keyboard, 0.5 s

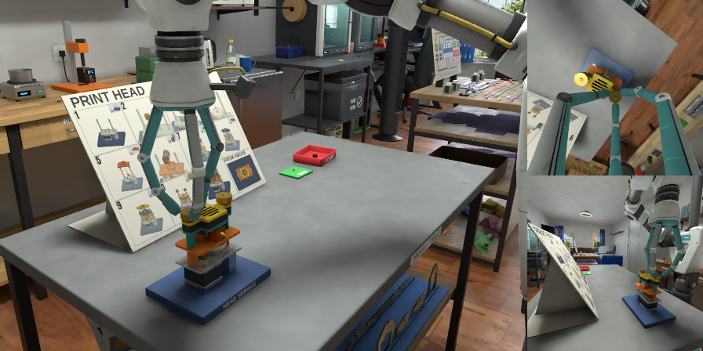R -103 266 593, 0 100 0, -60 0 -80, 25, tips 0 -18 199, 17 9 199, -15 10 199. Base. Camera 415, 0 34 94, 100 0 0

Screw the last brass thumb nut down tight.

> d37 r65 w3 q33 z46 thumb 0 -25 0 index 21 13 0 middle -21 11 0
